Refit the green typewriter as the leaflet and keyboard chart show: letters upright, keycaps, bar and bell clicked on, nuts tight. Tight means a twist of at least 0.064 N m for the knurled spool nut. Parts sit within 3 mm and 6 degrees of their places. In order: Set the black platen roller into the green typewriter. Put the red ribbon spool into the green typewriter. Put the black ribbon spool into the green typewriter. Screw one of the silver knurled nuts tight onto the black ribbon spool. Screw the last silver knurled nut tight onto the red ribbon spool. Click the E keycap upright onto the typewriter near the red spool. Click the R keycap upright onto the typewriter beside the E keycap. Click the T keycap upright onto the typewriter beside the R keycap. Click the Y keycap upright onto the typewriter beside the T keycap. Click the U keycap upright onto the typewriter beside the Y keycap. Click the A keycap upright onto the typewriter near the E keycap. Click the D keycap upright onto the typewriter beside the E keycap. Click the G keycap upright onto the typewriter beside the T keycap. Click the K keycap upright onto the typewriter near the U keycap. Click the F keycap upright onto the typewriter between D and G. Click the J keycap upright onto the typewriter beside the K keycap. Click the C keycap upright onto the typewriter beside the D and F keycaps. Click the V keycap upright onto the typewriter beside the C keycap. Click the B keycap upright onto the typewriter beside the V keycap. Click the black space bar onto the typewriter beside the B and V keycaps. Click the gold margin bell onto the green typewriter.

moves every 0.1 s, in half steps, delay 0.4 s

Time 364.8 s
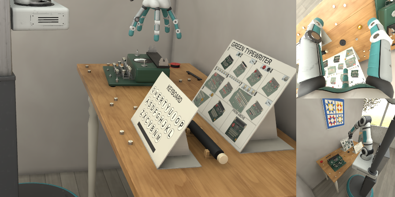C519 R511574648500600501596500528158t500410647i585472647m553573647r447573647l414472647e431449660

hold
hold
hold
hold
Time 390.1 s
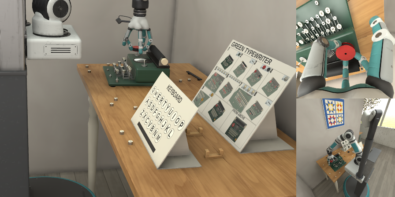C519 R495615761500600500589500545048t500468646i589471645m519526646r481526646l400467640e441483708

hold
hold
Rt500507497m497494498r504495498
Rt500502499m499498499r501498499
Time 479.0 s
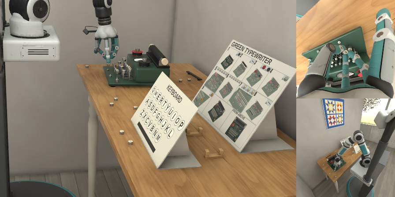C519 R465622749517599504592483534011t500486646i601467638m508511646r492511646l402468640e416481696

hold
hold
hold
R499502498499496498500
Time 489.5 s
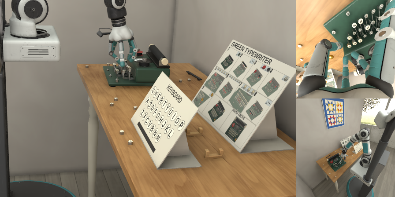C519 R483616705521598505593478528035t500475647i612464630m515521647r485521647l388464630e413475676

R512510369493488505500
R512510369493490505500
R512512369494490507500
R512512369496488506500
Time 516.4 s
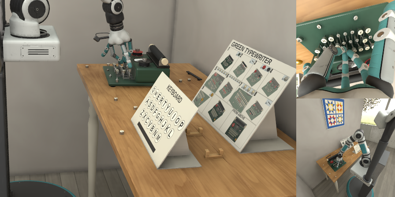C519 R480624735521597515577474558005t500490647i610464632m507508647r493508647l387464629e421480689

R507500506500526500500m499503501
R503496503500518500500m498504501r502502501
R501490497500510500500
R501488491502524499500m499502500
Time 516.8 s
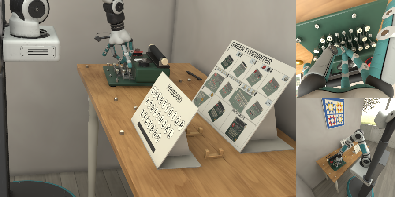C519 R481624736522597514580474554003t500490647i613464629m507506646r493506646l387464629e421480690

R501486487502544499500m499500500r501500500
R499488487500546500500r501499499
R499494492500528500500m499499499
R500498496m499499499
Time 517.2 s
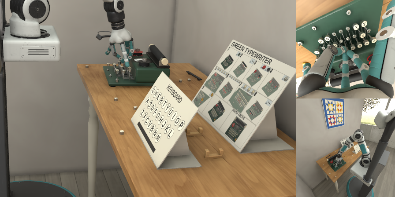C519 R482623737523597511587474542005t500490647i613463629m507509647r493509647l387464629e421480690

hold
hold
R498504505500488500500
R497508512500476500500
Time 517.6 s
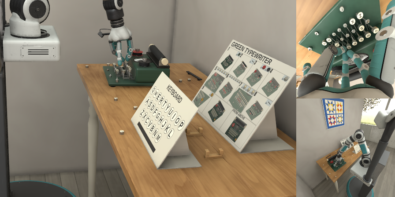C519 R482621735525597505595474518005t500490647i613463629m507509647r493508647l387464629e420480690

R496510510500482500500
R498508505
R498504501
R497502499500504500500
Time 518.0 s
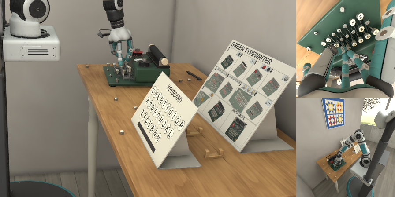C519 R482622736525597507594474524005t500490647i613463629m507508647r493508647l387464629e420480690

R498502501500524500500
R497502503500544500500
R498502501500536500500r502500500
R499500498500516500500m499500500
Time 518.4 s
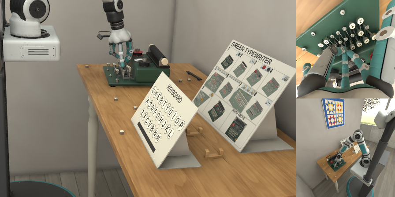C519 R481624737525597508592474529005t500490647i613463629m507508647r493508647l387464629e421481692

R498498496r502499499
R498494496500496500500m498501500r502499499
R500486485500486500500
R502482475500478500500r501500500
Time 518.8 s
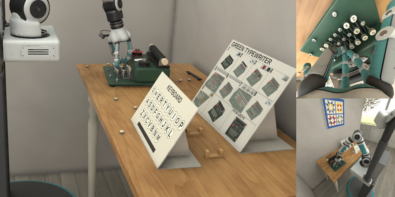C519 R481624738526597502596474507005t500490647i613463629m507508646r493508647l387464629e421481694

R502488480500482500500m499500500
hold
R499498498
hold
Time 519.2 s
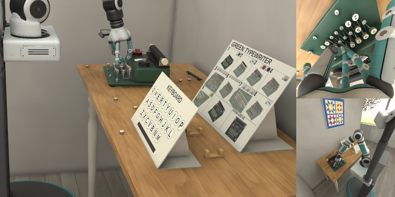C519 R481622736526597503596474513005t500490647i613463629m507508647r493508647l387464629e420481692

R499498498
R497504508
R495510515
R497510512
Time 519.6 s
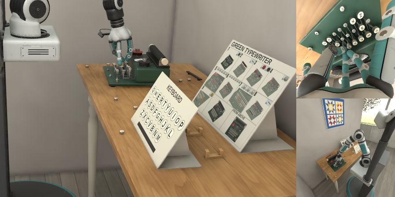C519 R482621735526597505595474519005t500490647i613463629m507508647r493509647l387464629e419480690

R499508507
R498508501
R498508496
R497510497
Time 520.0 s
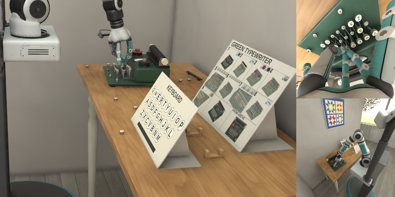C519 R481623737526597505595474519005t500490647i613463629m507508647r493509647l387464629e420480692

R497514497
Rm498500500r502499499
hold
R498502496r503499499
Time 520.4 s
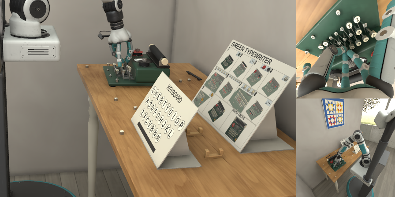C519 R482624738526596505595473519005t500490647i613463629m507508647r493509647l387464629e421481693

R498492494
R500484485m498499499r504498498
R502480475m499499499r502499499
R502486480
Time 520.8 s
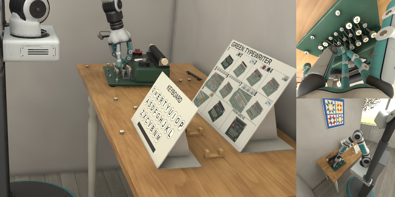C519 R481624738527596505594473519005t500490647i613463629m506508647r492509647l387464629e422481693

Rm499500500r501500500
hold
hold
R499478498
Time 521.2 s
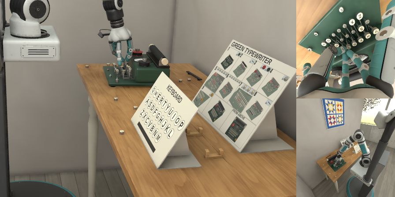C519 R482621735526597505595474519005t500490647i613463629m507508647r493508647l387464629e420480691

R499456498
R499450498
R499458498
R499474498
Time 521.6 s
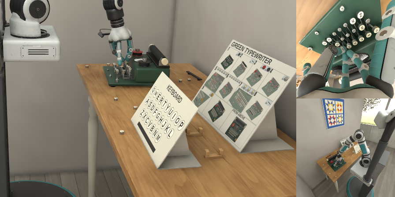C519 R482621734525597505595474519005t500490647i613463629m507508647r493509647l387464629e420480690

hold
hold
hold
B500496500
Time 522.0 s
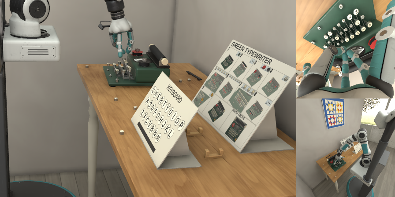C519 R482612735526596505595474519005t500490647i613463629m507508647r493509647l387464629e414477685

B500484500
B500472501
B501468501
B501477500
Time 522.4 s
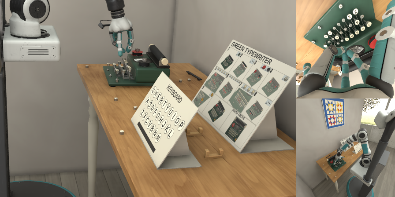C519 R482611735526597505595474519005t500490647i613463629m507508647r493509647l387464629e413477685

hold
hold
hold
hold
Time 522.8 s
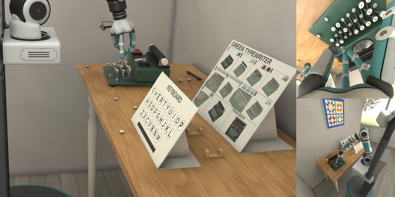C519 R485611723526597505595474519005t500490647i613463629m507508647r493509647l387464629e416477675

hold
hold
hold
hold
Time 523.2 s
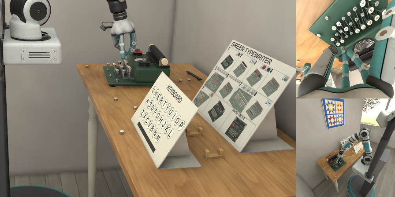C519 R485611724526597505595474519005t500490647i613463629m507508647r493509647l387464629e417477673

R500482478t500499500m500501499r501500499
R499468452500502500500t500495500m502504499r499503499
R501474415501506502500t500492500m504506499r497506499
R502490386502508506500t500490500m505508500r495508500
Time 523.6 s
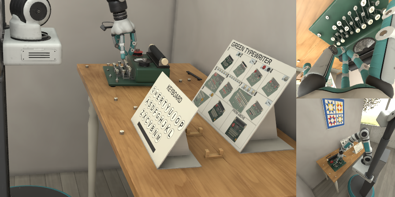C519 R485611723526597505595474519005t500490647i613463629m507508647r493509647l387464629e417477673

R502504371501510508500t500489500m506510500r493509500
R501514369501514508500t500489500m507510501r493510501
R503520368500516506500t500490500m506509500r493509500
R503522368499516507500
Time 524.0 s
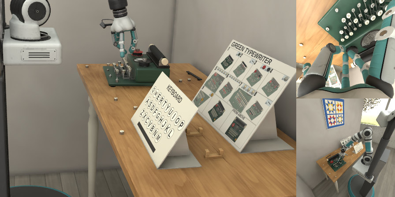C519 R485607710525597505595475516014t500484647i613463629m509512646r491512646l387464629e412475667

R502522367499516509500m502503500
R502522367499516509500
R503524368499516507500
R503524368499516507500
